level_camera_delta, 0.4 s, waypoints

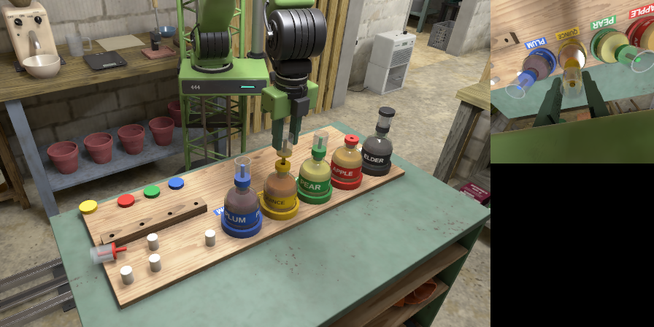R 97 442 700, 0 100 1, 84 0 54, 34. Base. Camera 638, 1 58 82, 100 -2 0

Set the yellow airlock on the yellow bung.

R499510501500500500466 B500500500
